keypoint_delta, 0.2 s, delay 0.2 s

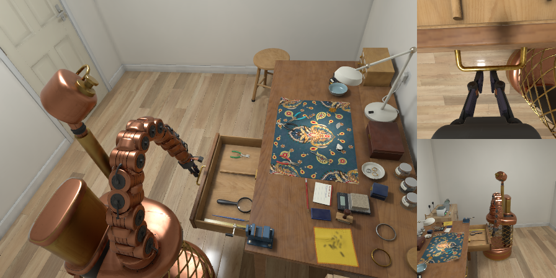R -248 1215 844, 30 95 -8, -25 0 -97, 14. Camera 1256, -11 74 66, 99 15 0

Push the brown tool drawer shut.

R587503478509497501507497492
